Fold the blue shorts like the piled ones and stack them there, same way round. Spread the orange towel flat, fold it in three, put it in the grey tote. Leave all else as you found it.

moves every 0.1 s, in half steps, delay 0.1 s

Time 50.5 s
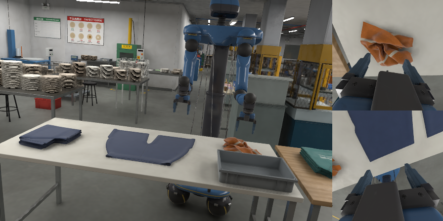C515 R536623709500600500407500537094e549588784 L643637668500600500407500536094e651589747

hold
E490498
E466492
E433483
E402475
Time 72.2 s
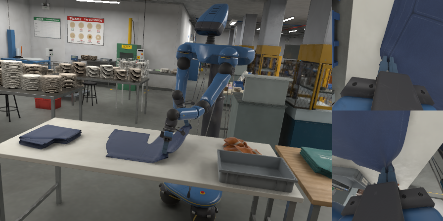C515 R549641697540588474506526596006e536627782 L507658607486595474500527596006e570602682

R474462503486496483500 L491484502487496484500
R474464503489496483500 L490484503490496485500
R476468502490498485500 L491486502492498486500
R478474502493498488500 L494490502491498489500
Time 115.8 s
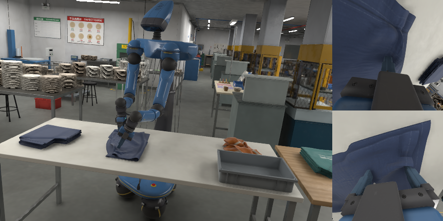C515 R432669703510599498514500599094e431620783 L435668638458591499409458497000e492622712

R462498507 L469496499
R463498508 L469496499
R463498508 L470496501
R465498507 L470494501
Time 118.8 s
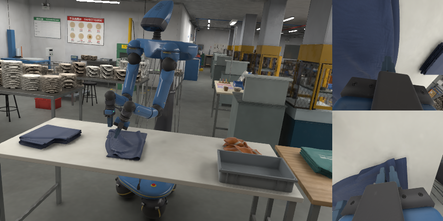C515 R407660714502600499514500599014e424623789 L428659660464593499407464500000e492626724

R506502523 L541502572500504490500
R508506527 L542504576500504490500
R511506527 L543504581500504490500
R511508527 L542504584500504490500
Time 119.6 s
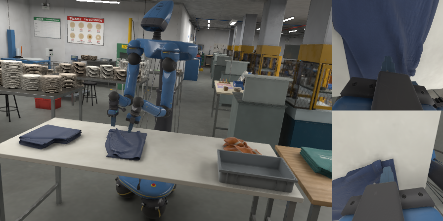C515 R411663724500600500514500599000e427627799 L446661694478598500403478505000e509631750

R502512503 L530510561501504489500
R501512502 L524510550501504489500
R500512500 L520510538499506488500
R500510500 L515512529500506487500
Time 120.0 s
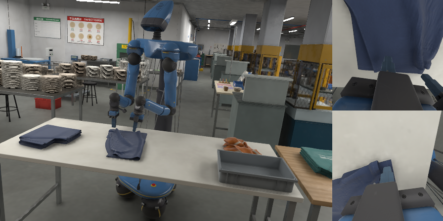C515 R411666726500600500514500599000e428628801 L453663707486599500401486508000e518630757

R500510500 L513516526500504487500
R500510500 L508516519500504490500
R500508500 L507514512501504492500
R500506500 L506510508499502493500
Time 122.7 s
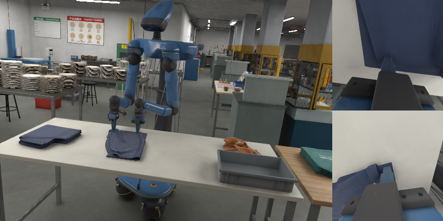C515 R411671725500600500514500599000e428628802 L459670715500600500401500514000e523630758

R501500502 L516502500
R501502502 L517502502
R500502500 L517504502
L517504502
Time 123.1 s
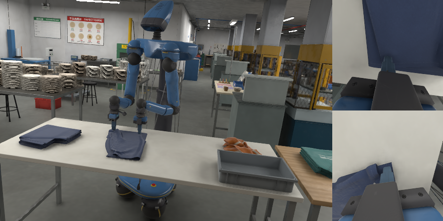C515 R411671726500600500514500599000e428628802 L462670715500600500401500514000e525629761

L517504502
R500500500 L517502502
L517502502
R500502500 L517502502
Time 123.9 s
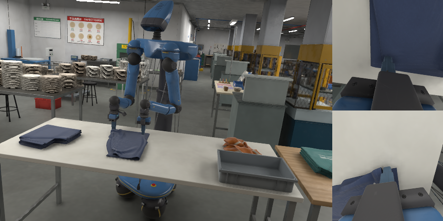C515 R411671726500600500514500599000e428628802 L469671716500600500401500515000e529627766

R500502500 L507502502
hold
L503502500
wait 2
R500496500 L500500500
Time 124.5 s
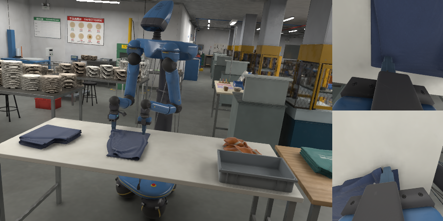C515 R411672726500600500514500599000e428628802 L470671716500600500401500515000e530627767

R500492500 L502496499
R500486500 L500490497497502500500
R500480500500500500540 L499484493496504501540
R500476500500500500540 L499480488496506501540
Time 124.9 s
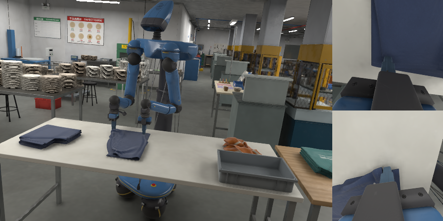C515 R411670726500600500514500599000e428628802 L470670715500600499401500515000e530627767

R502478499500500500540 L497482487494510499540
R502484493500500500540 L498486481496522498540
R503488485500500500540 L500490477496532498540
R504490476500500500540 L499492473496536498540
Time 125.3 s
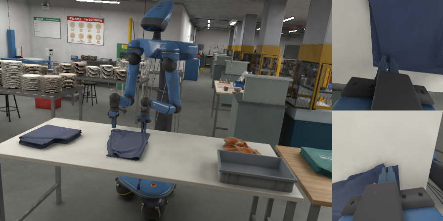C515 R412665725500600500514500599012e428627801 L470666712500600496403501525017e528627766

R507492469501500502540 L501492469495536497540
R509492463501500502539 L501494466495536497534
R510492457 L502494463495536497500
R510494454 L503494462496536498500
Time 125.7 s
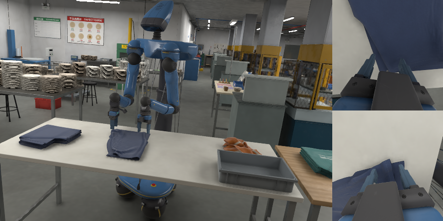C515 R413664718500600500515500599069e427625794 L470665706500600492414504551075e524629764

R511496453 L503496462496536498500
R511496453 L500496462493536498500
R511496453 L502498463493536498500
R511498459 L503498465496536498500
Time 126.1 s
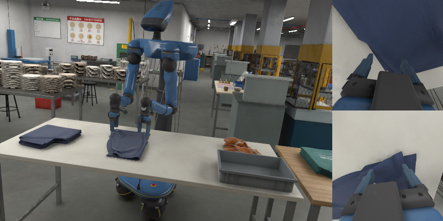C515 R415663708500600501515500599079e427621785 L470664697499599488431508572080e520630762

R510498461 L501498466498534497500
R509498463 L501498469502532496500
R509500465 L499500470505530496500
R509502465 L501500472506530498500
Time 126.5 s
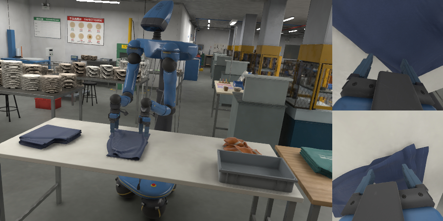C515 R418662699500600501515500599079e427617777 L471663689498599488453510588080e515630759

R510500464 L501500472506530498500
R510500464 L501500472505530496500
R510502467 L501502472505530496500
R510504467 L501502472503528498500
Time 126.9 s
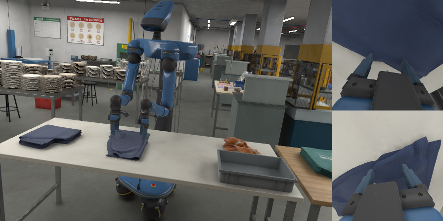C515 R420663691500600501515500599079e428612770 L471664683498600493475506597080e510631752

R510504467 L502502473503528498500
R510504467 L500502474506530498500
R508504468 L500502474506528498500
R509504473 L500502477503524498500
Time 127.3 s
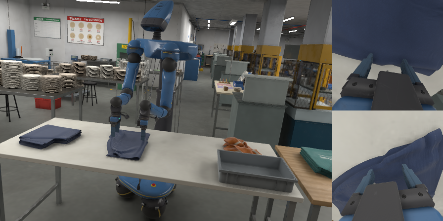C515 R422664684500600500515500599079e428606763 L471664677499600497497503600080e507631746

R507504479 L499502483503520498500
R505502486 L501502489503512498500
R501500492 L499500493502506499500
L500500497500504500500
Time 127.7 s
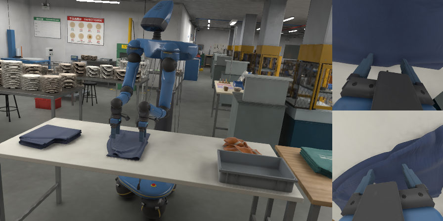C515 R423665679500600500515500599079e429601758 L471665673500600500512500599080e504631741

R500500500
hold
hold
R500506503500498500500 L498506504
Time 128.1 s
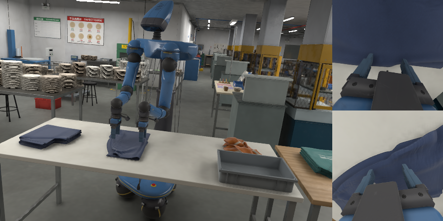C515 R423665678500600500515500599079e429600758 L471665672500600500514500599080e504631740

R501514507 L497512505
R501516507 L498514507
R501514504499500498500 L498514507
R501508504
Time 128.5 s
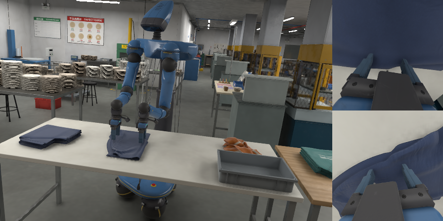C515 R423668679500600500514500599079e429601759 L470668673500600500514500599080e505631741

hold
hold
L500500500
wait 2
R500502500 L500500500
R500504500 L500502500
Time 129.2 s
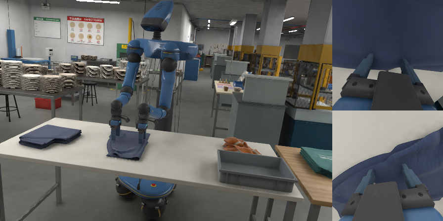C515 R424669680500600500514500599079e429602759 L470669674500600500514500599080e505631742

R500506500 L500504500
R500506500 L500504500
R500506500 L500504500
R500504500
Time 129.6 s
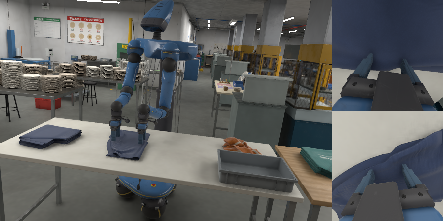C515 R424670680500600500514500599079e429602759 L470669673500600500514500599080e505631742

R500504500 L500502500
R500506500 L500502500
R500506500500500500493 L501502502500500500492
R500506500 L501502502
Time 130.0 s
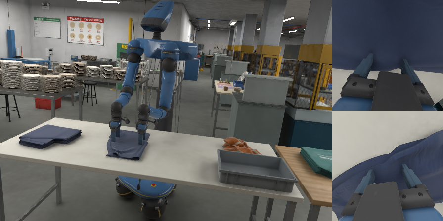C515 R424671680500600500514500599079e429601759 L470670673500600500514500599080e505631742

R500506500500500500493 L500502500
L499504498
hold
R500508503 L500502500
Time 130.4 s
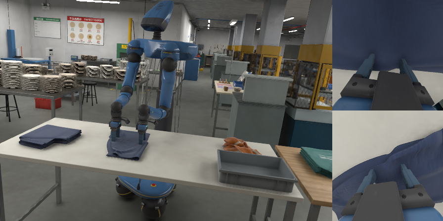C515 R424671680500600500514500599073e429601758 L470671674500600500514500599072e505631743

R500508503500500500492 L500502500500500500493
R500506500 L500504500
R500506500
L500504500
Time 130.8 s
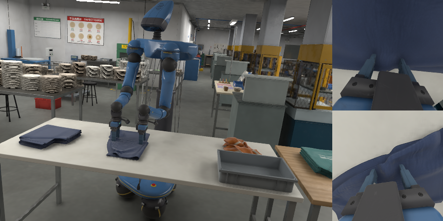C515 R424671680500600500514500599065e429601758 L470671674500600500514500599066e505631743

R500508500500500500493 L500504500500500500493
hold
R500506503 L500506500
hold
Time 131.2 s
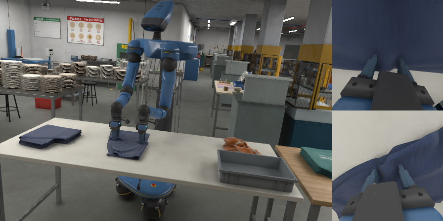C515 R424671680500600500514500599058e429601759 L470671674500600500514500599059e505631743

R500506500500500500493 L500504500500500500492
L500506500
R500508500
hold
R500506500500500500492 L499506498500500500493
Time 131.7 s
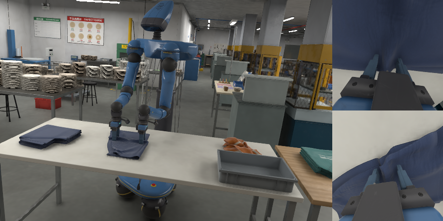C515 R424671680500600500514500599052e429601759 L470671674500600499514501599051e506631743

hold
hold
R498508501
R498508501500500500493 L500504500502500499492
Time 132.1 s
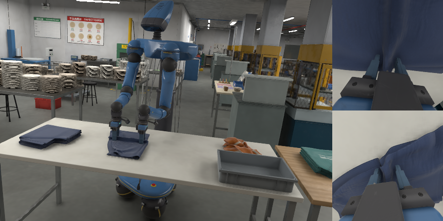C515 R424671680500600499514501599044e429601759 L470671674500600499514501599045e506631743

hold
L499506498
hold
R500506500500500500492 L500506500500500500493
hold
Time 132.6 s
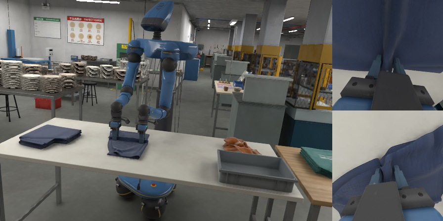C515 R424671680500600499514501599038e429601759 L470671674500600500514500599037e505631743

hold
hold
R500508500501500502492 L500506500500500500492
hold
R500506503502500499500
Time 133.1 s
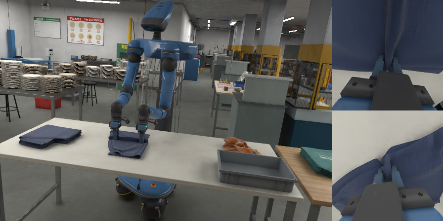C515 R423671679500600499514501599023e429601759 L470671674500600499514501599024e505631743

hold
R501508502500500500493 L500508500502500499492
hold
L501506502
